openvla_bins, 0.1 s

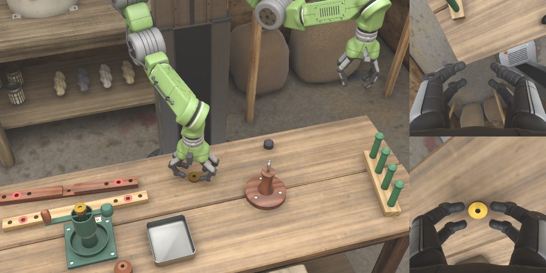R -32 113 1539, 0 69 72, 98 16 -15, 40, tips 18 -28 131, 18 28 130, -18 28 130, -18 -28 130. L 458 -172 1575, 1 74 67, -99 -9 11, 44, tips 18 30 147, 18 -30 146, -18 -30 146, -18 30 146. Base. Camera 2003, 0 -69 -72

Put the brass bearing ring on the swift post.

128 131 131 128 128 128 81 128 128 128 128 128 128 128 128 128 128 128 128 128 128 128 128 128 128 90 128 128 128 128 128 128 128 128 128 128 128 128 128 128 128
